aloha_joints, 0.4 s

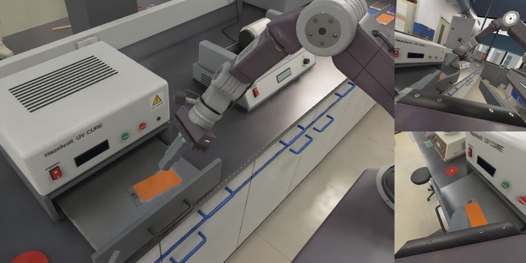R joints -9 51 94 70 36 57, 527 33 177, 21 60 -77, 95 -31 2, 0. L joints 62 65 111 55 89 10, 332 242 233, 44 -89 -7, -89 -45 11, 110. Torso joints 774. Camera 105 362 787, 50 -53 -68, -71 -70 2
[1.077, 1.138, 1.930, 0.953, 1.545, 0.172, 1.00, -0.153, 0.884, 1.641, 1.227, 0.634, 0.995, 0.00, 0.774]

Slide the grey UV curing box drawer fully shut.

[1.075, 1.137, 1.931, 0.956, 1.543, 0.174, 1.00, -0.297, 0.833, 2.035, 1.949, 0.514, 0.411, 0.00, 0.774]
